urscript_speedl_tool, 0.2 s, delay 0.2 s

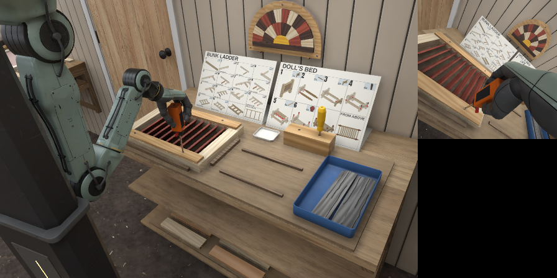R -197 599 1041, 7 100 2, 59 -6 81, 36, tips 10 30 147, 28 81 150, 6 88 150, -16 77 146. Camera 1642, -7 56 83, 99 12 0

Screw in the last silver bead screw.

speedl(in_tool([0.000, -0.002, -0.020, -0.05, 0.07, -0.68]), a=5)
rq_move(209)
set_thumb([0.007, 0.004, 0.000])
set_index([0.000, 0.000, 0.000])
set_middle([0.000, 0.000, 0.000])
set_ring([0.000, 0.000, 0.000])
